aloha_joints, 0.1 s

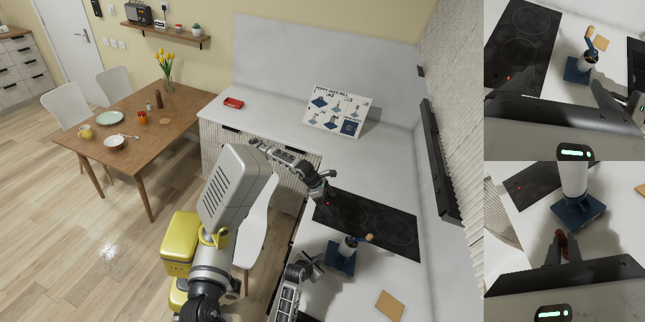R joints 47 16 -65 113 -158 65 34, 452 100 81, 58 59 -56, 72 -70 0, 13. L joints 97 78 -78 122 -102 64 32, 485 287 237, 69 -19 -69, -27 -96 0, 108. Torso joints 439. Base. Camera 143 -414 1058, -6 74 -68, 99 13 6
[1.686, 1.364, -1.369, 2.122, -1.786, 1.122, 0.558, 0.98, 0.814, 0.279, -1.131, 1.969, -2.751, 1.139, 0.601, 0.12, 0.439, 0.000, 0.000, 0.000]

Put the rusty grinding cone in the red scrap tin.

[1.686, 1.364, -1.369, 2.122, -1.787, 1.122, 0.559, 0.98, 0.859, 0.285, -1.086, 2.014, -2.705, 1.219, 0.614, 0.00, 0.439, 0.000, 0.000, 0.000]
